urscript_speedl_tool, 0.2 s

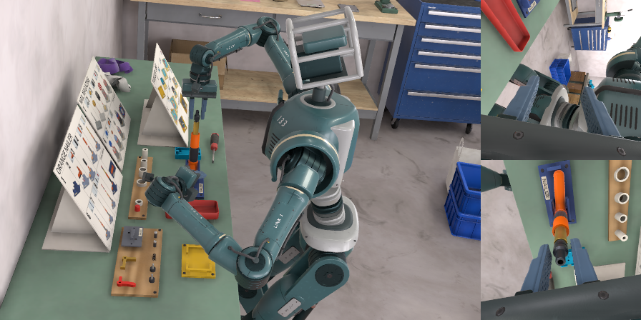R -46 909 1921, 0 100 0, -99 0 -14, 26. L -23 933 1519, 40 37 84, 41 -89 19, 55. Base. Camera 1961, 5 48 87, 99 -11 0

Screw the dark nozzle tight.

speedl(in_tool([0.000, 0.000, 0.000, 0.01, 0.00, -2.10]), a=5) # right
rq_move(194) # right
speedl(in_tool([0.000, 0.000, 0.000, 0.00, 0.00, 0.00]), a=5) # left
rq_move(127) # left
set_base([0.000, 0.000, 0.00])
